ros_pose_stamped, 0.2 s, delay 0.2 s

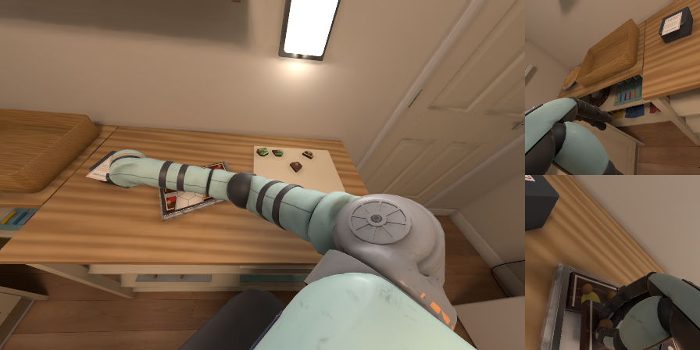R 617 -106 67, 0 0 -100, 62 -78 0, 7, tips 12 30 103, 19 50 104, 4 51 105. L 375 418 302, 0 0 -100, -100 0 0, 81, tips 13 10 103, 18 -89 104, 3 -90 105. Base. Head -42 42. Camera 126 -54 578, 46 -50 -73, -67 -74 9
right_pose: {position: {x: 0.6172, y: -0.1056, z: 0.0666}, orientation: {x: 0.944, y: 0.331, z: -0.001, w: 0.000}}
right_gripper: {position: 0.0073}
right_thumb: {thumb_x: 0.0125, thumb_y: 0.0304, thumb_z: 0.1034}
right_index: {index_x: 0.0194, index_y: 0.0497, index_z: 0.1044}
right_middle: {middle_x: 0.0045, middle_y: 0.0509, middle_z: 0.1046}
left_pose: {position: {x: 0.3749, y: 0.4177, z: 0.3020}, orientation: {x: 0.707, y: -0.707, z: 0.000, w: 0.001}}
left_gripper: {position: 0.0806}
left_thumb: {thumb_x: 0.0127, thumb_y: 0.0104, thumb_z: 0.1033}
left_index: {index_x: 0.0178, index_y: -0.0891, index_z: 0.1043}
left_middle: {middle_x: 0.0035, middle_y: -0.0895, middle_z: 0.1052}
base: {forward: 0.0000, left: 0.0000, turn_left: 0.000}
head: {pan: -0.737, tilt: 0.727}

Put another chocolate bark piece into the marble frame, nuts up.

right_pose: {position: {x: 0.6174, y: -0.1027, z: 0.0501}, orientation: {x: 0.947, y: 0.321, z: -0.001, w: 0.000}}
right_gripper: {position: 0.0000}
right_thumb: {thumb_x: 0.0131, thumb_y: 0.0381, thumb_z: 0.1007}
right_index: {index_x: 0.0189, index_y: 0.0465, index_z: 0.1034}
right_middle: {middle_x: 0.0052, middle_y: 0.0464, middle_z: 0.1025}
left_pose: {position: {x: 0.3750, y: 0.4177, z: 0.3019}, orientation: {x: 0.707, y: -0.707, z: 0.000, w: 0.000}}
base: {forward: 0.0001, left: 0.0001, turn_left: 0.000}
head: {pan: -0.736, tilt: 0.727}
